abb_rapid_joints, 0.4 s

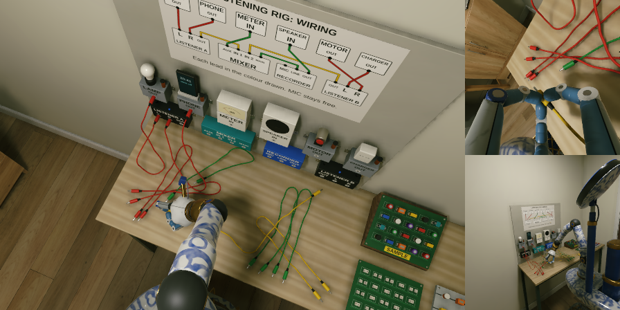R joints 6 17 13 127 53 48 48, 403 198 86, -3 65 -76, 12 -75 -65, 8, tips 0 -10 130, 12 4 132, -12 5 132. Torso joints 461. Base. Camera 199 -93 1282, 35 13 -93, 38 -92 1
MoveAbsJ [5.8,16.7,12.7,126.9,53.4,48.4,47.7], vmax, fine, tool0;
g_MoveTo 7.6;
Set_thumb [0.0,-9.9,129.5];
Set_index [12.0,4.0,131.7];
Set_middle [-11.9,4.6,131.7];
Set_torso [460.8];
Set_base [0.0,0.0,0.0];

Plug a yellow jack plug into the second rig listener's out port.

MoveAbsJ [11.6,8.9,11.5,129.5,61.6,56.5,43.4], vmax, fine, tool0;
g_MoveTo 0.0;
Set_thumb [0.0,-8.9,130.5];
Set_index [-4.4,0.4,119.2];
Set_middle [5.1,0.6,118.7];
Set_base [0.0,-0.1,0.0];
